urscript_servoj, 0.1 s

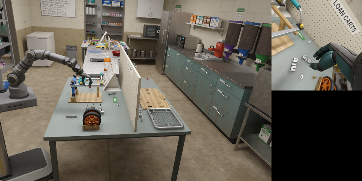R joints 38 32 -6 69 23 46 -34, 521 -341 232, 0 0 -100, 94 -33 0, 21, tips 13 23 104, 17 56 106, 3 56 105. Torso joints 582. Base. Camera -45 -1762 831, 56 74 -38, 82 -57 8
servoj([0.6665, 0.5599, -0.0962, 1.2100, 0.4083, 0.8026, -0.5926])
rq_move(188)
set_thumb([0.013, 0.023, 0.104])
set_index([0.017, 0.056, 0.106])
set_middle([0.003, 0.056, 0.105])
set_torso([0.582])
set_base([0.000, 0.000, 0.0000])

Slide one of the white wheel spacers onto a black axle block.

servoj([0.7603, 0.6777, -0.1146, 1.0954, 0.4365, 0.8007, -0.6238])
rq_move(187)
set_thumb([0.013, 0.022, 0.104])
set_index([0.017, 0.057, 0.106])
set_middle([0.003, 0.057, 0.105])
set_base([0.000, 0.000, -0.0001])
